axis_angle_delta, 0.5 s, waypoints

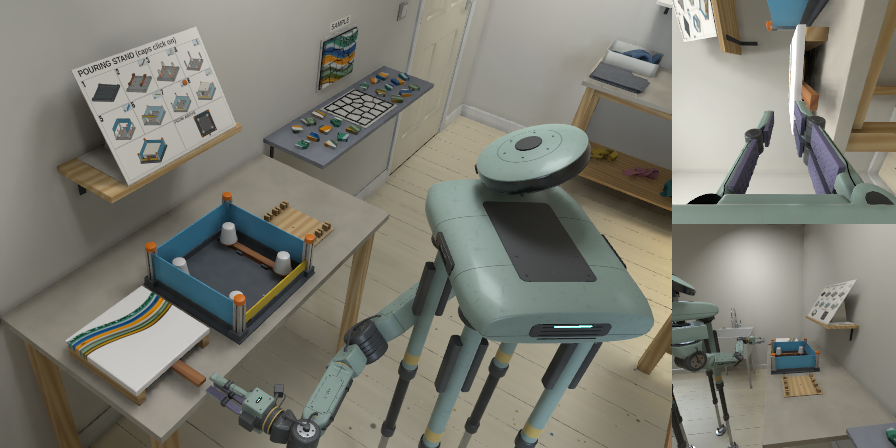R -67 678 906, 62 78 0, 0 0 -100, 25. Base. Camera -919 630 2085, 77 -16 -62, -11 -99 11

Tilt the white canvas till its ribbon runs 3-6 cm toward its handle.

position: 0.2 0.4 -3.6
base: 0.0 0.0 0.0
